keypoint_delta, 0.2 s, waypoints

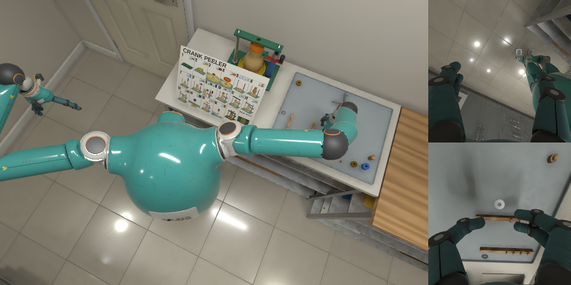R 520 1075 399, -1 100 1, -33 1 -94, 45, tips 0 -32 130, 12 30 131, -12 30 131. L -620 855 409, 0 100 0, 100 0 9, 126, tips 0 75 145, 12 -74 147, -12 -74 147. Base. Camera 1131, 0 95 30, 100 0 0

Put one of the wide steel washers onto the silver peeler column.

R501501498502501500500501501t500500500i500501500m500501500 L500499499500500501500500501 B500500500
